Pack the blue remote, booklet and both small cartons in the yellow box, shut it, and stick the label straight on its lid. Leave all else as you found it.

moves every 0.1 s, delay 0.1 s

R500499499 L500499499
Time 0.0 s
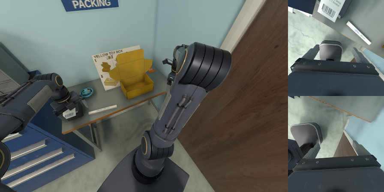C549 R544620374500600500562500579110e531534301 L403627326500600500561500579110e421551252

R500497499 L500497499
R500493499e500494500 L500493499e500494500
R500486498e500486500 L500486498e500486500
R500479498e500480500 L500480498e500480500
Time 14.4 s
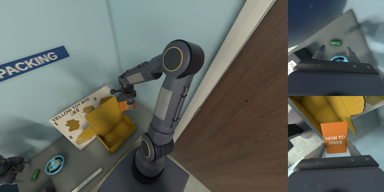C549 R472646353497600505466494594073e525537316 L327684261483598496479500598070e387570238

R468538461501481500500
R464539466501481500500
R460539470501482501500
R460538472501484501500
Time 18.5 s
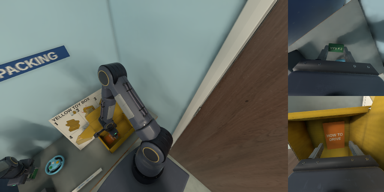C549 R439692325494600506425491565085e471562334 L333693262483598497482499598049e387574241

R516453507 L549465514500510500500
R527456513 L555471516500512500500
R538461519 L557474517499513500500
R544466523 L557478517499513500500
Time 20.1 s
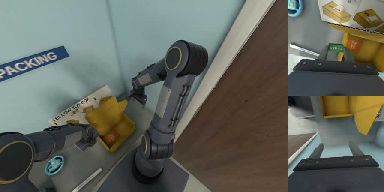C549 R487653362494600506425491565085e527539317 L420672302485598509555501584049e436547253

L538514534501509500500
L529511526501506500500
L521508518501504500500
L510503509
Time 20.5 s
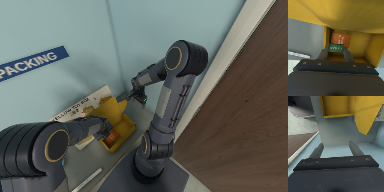C549 R487653362494600506425491565085e527539317 L434678315486598511564500577049e444555263

L503500502500501500500
L500499499
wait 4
R500499498 L499499498
hold
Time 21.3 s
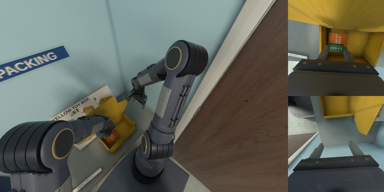C549 R487653362494600506425491565085e527539317 L435678317487598511565500576049e445556265

hold
hold
L502507498
L503515497
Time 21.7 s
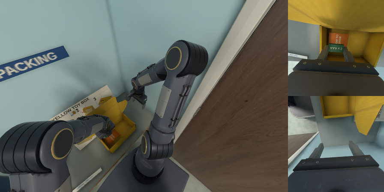C549 R487653362494600506425491565085e527538317 L435678317487598511565500576049e445556264

L502524497
L501530498
L500534499
L500533499
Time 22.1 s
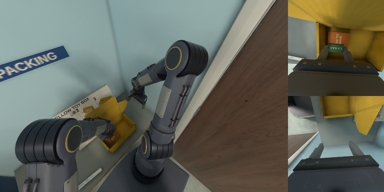C549 R487653362494600506425491565085e527538317 L436688316487598511565500576049e447562270

L500528499
L500523499500500499512
L500516499
L500511499
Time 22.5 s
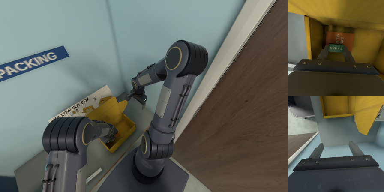C549 R487653362494600506425491565085e527538317 L436700316487599511565500576049e447571276

L500505499
hold
hold
hold
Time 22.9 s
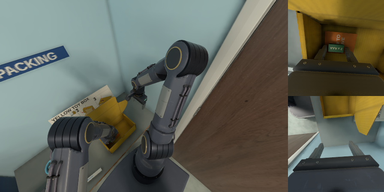C549 R487653362494600506425491565085e527538317 L436703316487599511565500576061e447574277

hold
R495501492 L501490499
R489504483500500500495 L501480499
R480507471 L500466499
R473509462500501500484 L499456497500500500503
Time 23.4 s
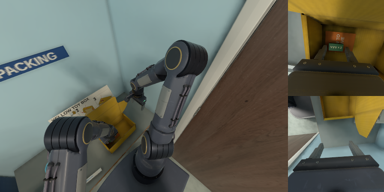C549 R485654359494600506425492565085e527538317 L436699316487599511565500576061e447571275

R468511455500502500500 L494450491500495501500
R465513450499502500488 L487449483500489501519
R465513449499502499500 L476459470500483501500
R463513448499502499490 L466468459500478502521
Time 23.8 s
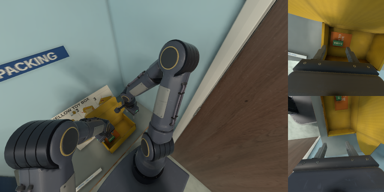C549 R471659339495600505426492567059e519540322 L432678312485598510557500582080e446553261

R463514448499502499500 L459478452499473502500
R465514449499503500492 L456486452499471502515
R464514448498503500500e446513510 L452495453500469502500
R463514448498503500500e442514504 L450502455500467503500
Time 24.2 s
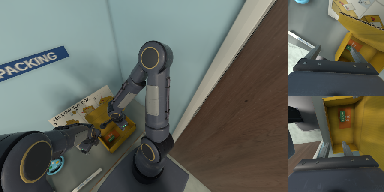C549 R458665321496600505427494569041e505543327 L418670295481598504528501596109e444546253

R464514450499503499500e441515495 L448509462499467503500
R464514448499503499500 L445512467499467503500
R464513449 L443514475499468503500e469518514
R464513450499502500500 L441514482500469503500e465521515
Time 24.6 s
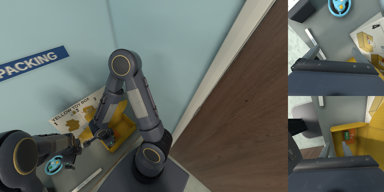C549 R443671299498600503430496571041e480549325 L396673279478597494480502598109e437548254

R464514449498503500500 L438515488500470503500
R464514449498503499500 L438513493500473502500
R464514449 L443511498500476502500
R464513449499501500500 L448510500500480502500
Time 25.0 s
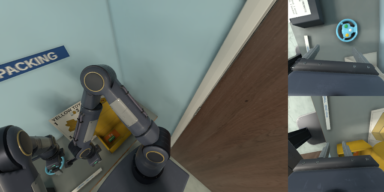C549 R428677279499600502433498574041e460556314 L372679273480597484441501581109e423558260

R467512453499502500500 L462507501500487502500
R471511458 L474504500500492501500
R479508469 L488501500
R486505478
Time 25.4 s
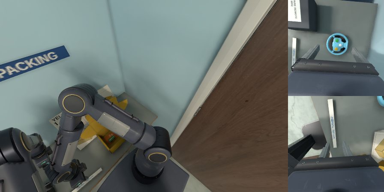C549 R414682259500600501434500575041e446566301 L355682273483596479425501566109e413567263

R493502489 L501499501500500501500
R498501496
hold
hold
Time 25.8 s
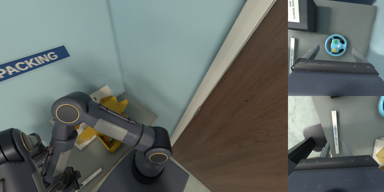C549 R410684253500600501434500575041e443569296 L353682274482596479424500565109e412568263

hold
R501499501500501500500
hold
R501499500 L502499501
hold
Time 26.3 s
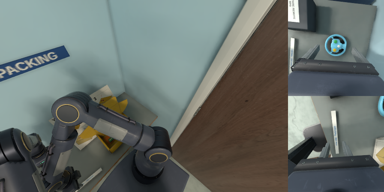C549 R410684253500600501435500576041e443569297 L353682274482596479424500565109e412568263

hold
hold
R501508500e496508503
R501517499e492513500
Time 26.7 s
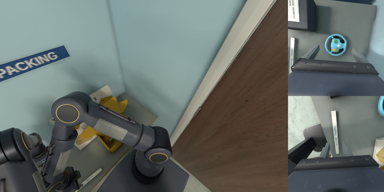C549 R410684253500600501435500576041e443569297 L354682274482596479424500565109e412568263

R501527499
R501533499499499501500
R501534500
R500529500500500500469
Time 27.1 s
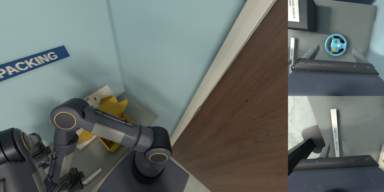C549 R410696253500600500434500575041e438576295 L354682274482596479424500565109e413568263

R501523500
R501515500
R501507500
hold
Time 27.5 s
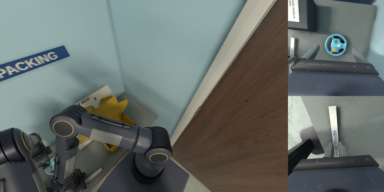C549 R410704253500600500435500576018e435582292 L354682274482596479424500565109e412568263

hold
hold
R501501500499500501493
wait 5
R501493500500500500500
R502483501
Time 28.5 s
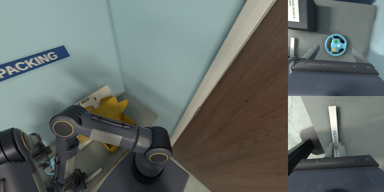C549 R410704253500600500435500576017e435582292 L354682274482596479424500565109e412568263

R506470506499499500500
R511462514499499499500
R517457524498498498500
R521458530498498497500
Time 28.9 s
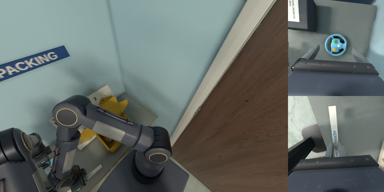C549 R413692257500600499434501575017e440574297 L354682274482596479424500565109e413568263

R526460535497498497500
R528464537497497497500e538478546
R531469540497497497500
R532474543497497496500
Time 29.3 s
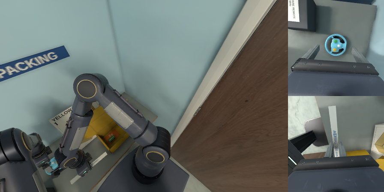C549 R423676272504600495431507572017e454562314 L354682274482596479424500565109e412568263

R534479545497497496500
R533486545497496496500
R533493547497496496500
R532500547497497497500
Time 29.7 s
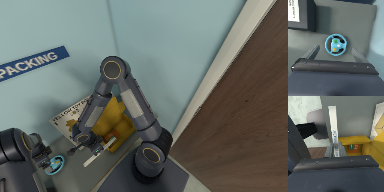C549 R436668291510599490428514568017e473556330 L354682274482596479424500565109e412568263

R531507548498498497500
R528513547498498497500
R524518544498498498500
R521519539499498498500e517515519
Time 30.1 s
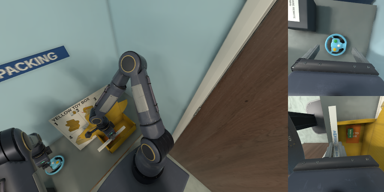C549 R448672311514598487426519565017e487557340 L354682274482596479424500565109e412568263

R515517529
R510512519
R505506509
hold
